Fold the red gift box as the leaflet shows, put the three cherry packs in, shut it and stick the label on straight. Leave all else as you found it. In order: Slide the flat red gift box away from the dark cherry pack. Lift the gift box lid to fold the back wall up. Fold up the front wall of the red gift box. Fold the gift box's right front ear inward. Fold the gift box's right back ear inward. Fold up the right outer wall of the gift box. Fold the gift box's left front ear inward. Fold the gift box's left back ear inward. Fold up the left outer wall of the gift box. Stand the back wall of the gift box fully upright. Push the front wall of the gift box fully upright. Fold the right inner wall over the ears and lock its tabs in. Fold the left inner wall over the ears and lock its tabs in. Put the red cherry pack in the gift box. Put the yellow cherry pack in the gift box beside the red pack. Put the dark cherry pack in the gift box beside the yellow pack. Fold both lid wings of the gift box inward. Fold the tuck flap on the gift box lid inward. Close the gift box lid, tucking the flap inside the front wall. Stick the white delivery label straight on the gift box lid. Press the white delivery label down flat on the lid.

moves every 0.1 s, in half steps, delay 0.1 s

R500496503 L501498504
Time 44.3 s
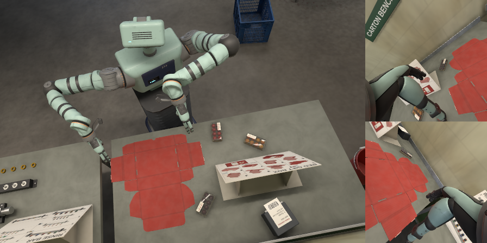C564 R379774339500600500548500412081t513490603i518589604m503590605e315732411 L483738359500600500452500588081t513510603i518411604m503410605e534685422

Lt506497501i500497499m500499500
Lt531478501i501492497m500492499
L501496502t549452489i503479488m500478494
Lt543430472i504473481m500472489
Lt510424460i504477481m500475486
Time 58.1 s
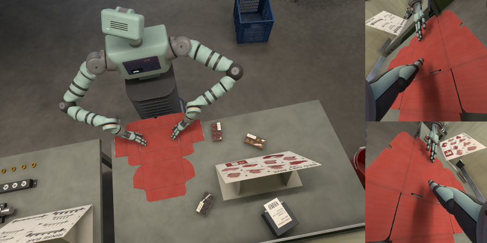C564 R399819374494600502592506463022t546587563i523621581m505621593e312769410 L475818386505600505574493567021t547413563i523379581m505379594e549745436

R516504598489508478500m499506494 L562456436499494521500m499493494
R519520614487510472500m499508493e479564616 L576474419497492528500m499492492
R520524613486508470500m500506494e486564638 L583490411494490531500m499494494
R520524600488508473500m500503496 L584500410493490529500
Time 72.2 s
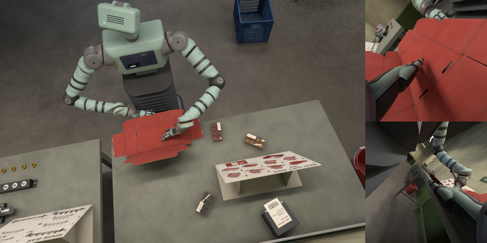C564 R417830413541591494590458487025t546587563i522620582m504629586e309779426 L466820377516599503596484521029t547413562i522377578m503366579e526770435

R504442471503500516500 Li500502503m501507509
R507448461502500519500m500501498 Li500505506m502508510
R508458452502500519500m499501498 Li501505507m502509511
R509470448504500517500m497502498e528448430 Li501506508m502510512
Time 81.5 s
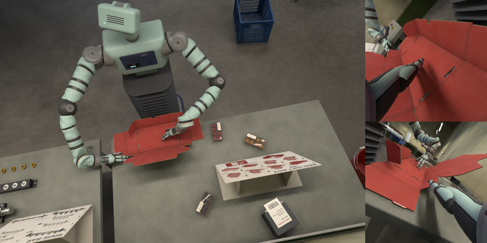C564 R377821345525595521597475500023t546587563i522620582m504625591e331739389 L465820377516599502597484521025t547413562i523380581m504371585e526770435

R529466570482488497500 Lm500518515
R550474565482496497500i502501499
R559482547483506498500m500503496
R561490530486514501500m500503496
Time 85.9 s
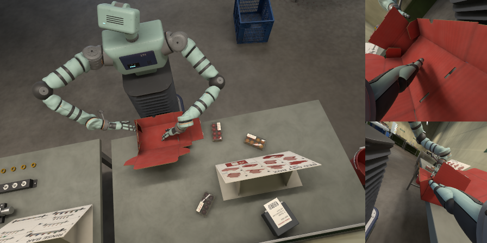C564 R386815391524594524595482476023t546587563i523621580m503625589e315719399 L465820377516599502596484521024t547413562i523380581m503372587e526770435

R526504500509494505500m501505495 Lm501516513
R517502499505496503500m501505494
Rm500505494 Lm502515513
R504500502500498503500m500505494 Lm502514512
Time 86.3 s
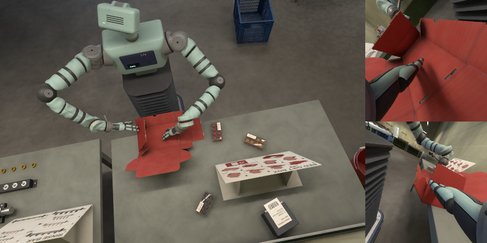C564 R389815391523593529596483477024t546587563i523620581m504628587e319719396 L465820377515599502597485521024t547413562i523380581m503373588e527770435

R484496503493502501500
R461492503484508500500m500503496 Lm502514512
R451504507478512495500m500503496 Lm501514512
R450518512472514492500 Lm501514512
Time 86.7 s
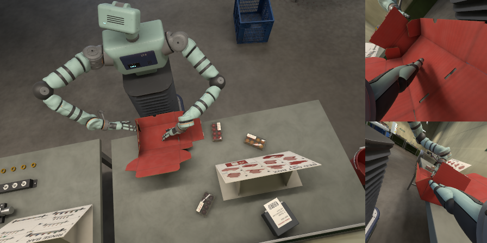C564 R383815391526595518594479473027t546587563i523620581m503633581e308721404 L465820377515599502597485521024t547413562i523380581m504372587e527770435

R456522526474514493500m501500499 Lm501513512
R466522538479512497500m501498503e440552578
R473522546480512498500m500496505e448546579
R480514535486508499500m500496505e462534565
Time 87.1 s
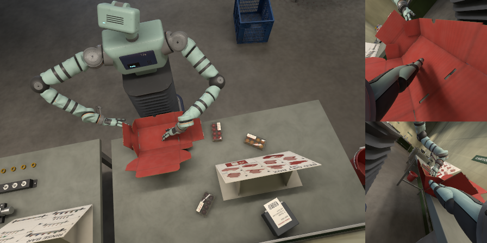C564 R375820398530595498590470469026t546587563i523620581m504632582e294733423 L465820377516599502596484521025t547413562i523380581m503372586e527770435

R490506516e483518532 Lm502513512
R497502503499502498500e498508507
hold
Lm502513511
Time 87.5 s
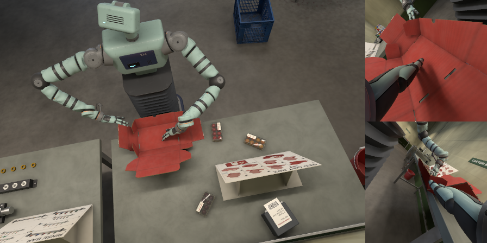C564 R373821399531595495589469468025t546587563i523620581m504629585e292735427 L465820377516599502596484521025t547413562i523380581m504372586e526770435

R501498502
Lm502512511
R497492503497496500500 Lm502513512
R479468512494486499500 Lm502512512
R471440518493474498500 Lm502513512
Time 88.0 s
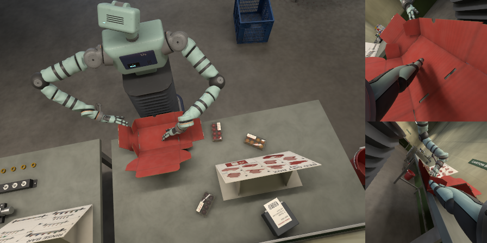C564 R371818400531595494591468473025t546587563i523620581m504629585e292730427 L465820377516599502596484521025t547413562i523380581m504371586e527770435

R492410506493464498500e505420512 Lm502512512
R521396488497460503500
R550408464502464512500
R574428442502472519500
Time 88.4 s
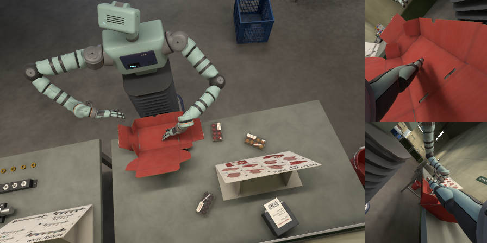C564 R375799398530595499595470499025t546587563i523620581m504629585e295715425 L465820377516599502596484521025t547413562i523380581m503371586e527770435

R588456428499480524500 Lm502512511
R599476422498484525500 L501508502m502511511
R600486420498488525500 L494492499504506489500
R598500427496490527500 L488470495504510489500m501511510
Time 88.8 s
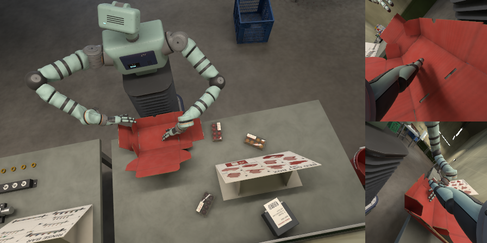C564 R397793379508600502599492513025t546587563i523620581m504629585e319705401 L465819377517598502597483519023t547413562i523380581m504376591e526769434

R587540452494492531500 L486448496m501511509
R572578477492496535500 L498430507502502499500m500504503
R553590495493498532500 L534430535498502523500m499494494e547484544
R539586504493500526500 L571442561495500541500m499491492e575502601
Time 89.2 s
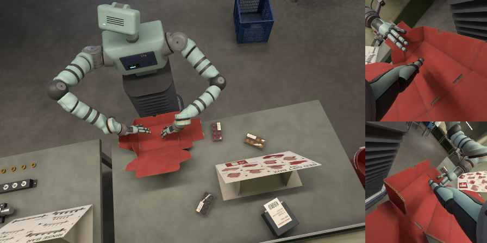C564 R410809373484599498597517517025t546587563i523620581m504629585e352703388 L468805380508600501598492517021t547413562i523379581m504379594e531763435

R521574506496502514500 L588462578493498545500m499492492
R502560506498500504500 L588482585492498540500m499494494
R490544503 L583500585494498534500
R487528500 L577512587497496528500
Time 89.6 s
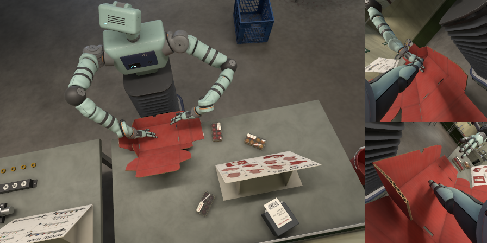C564 R411820373480598497597520517026t546587563i523620581m504632581e361711385 L486803398480598495596521518024t547413562i523379581m503372586e545763465

Rm500498503 L565522594496494524500m500499499
R497510503m500497504 L554530601497492521500
L537538604499488514500
Rm499495506 L515548604499484508500
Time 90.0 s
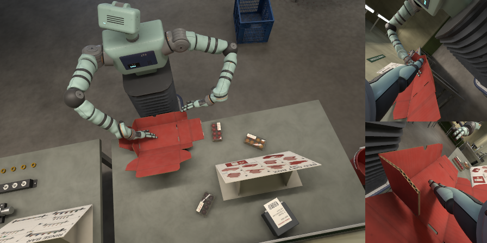C564 R411821373482598496597518517028t546587563i523621580m504634579e359714384 L495808417468594491591534523025t547413562i523379581m503371586e547761493

Rm499494508 L490564583499476506500
Ri499499502m499493509 L470576555500468503500
Rm499492510 L459576523500466500500
Ri499498503 L458564499502470499500e459554526
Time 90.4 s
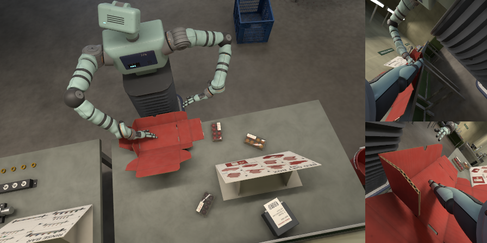C564 R411821373482598496597518517028t546587563i522621581m504633580e358714384 L490824430468593483583536542025t547413562i523379581m503371586e539769511

Ri500499501m499491511 L474536493502482499500
Rm499490511
R497506503m499490512 L498498501
Ri500499501m499489513
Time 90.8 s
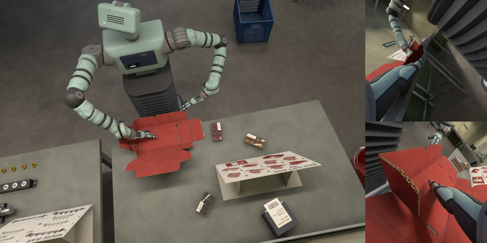C564 R411821373483598496597518517027t546587563i523621581m504633581e358714384 L487829429469593482580536549025t547413562i523379581m503371586e536773512

Ri500498502m499488513 L500496500499498498500
Rm499486515 L500490500500492497500
Rm499485515 L502480496503486497500
L514466476503490497500
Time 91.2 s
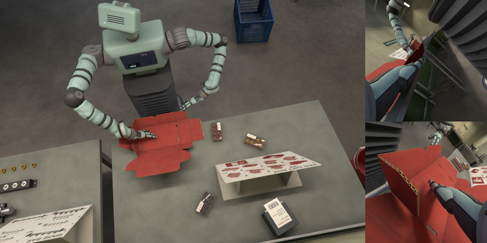C564 R411821373483598496597517517026t546587563i523620582m504631582e358714384 L488826428472594481577534555025t547413562i523379581m503371586e537771513

Ri499500500m499485515 L522454451502498496500
Rm500484515 L512452433502506493500
L496456426505514493500
Rm499483516 L480462428506522492500
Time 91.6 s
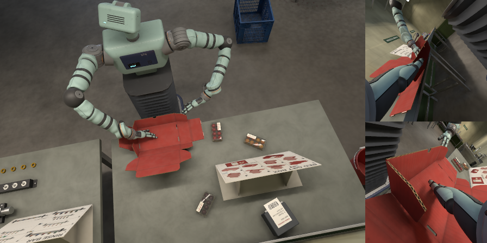C564 R411821373483599496597517517025t546587563i522620582m504631583e358714384 L490817413475596485582529550024t547413562i523379581m504373588e544768499

Ri501501499m499483516 L468470433505528491500m499498498
L460478448504532492500m499497497
Rm499482516 L455484462502534493500
Rm499482517 L461490475502530493500m500498497
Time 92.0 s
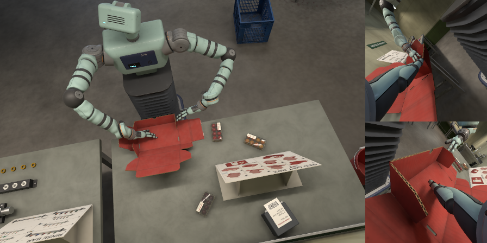C564 R411821373483599496597517517026t546587563i523620581m504631583e358714384 L482814403479598494593522529025t547413562i523380582m503371585e544769477

Rm499481517 L471494487501524494500
Rm499481517 L481496495499516496500m500501500
Rm499480517
Rm499480518 L516498507498494504500
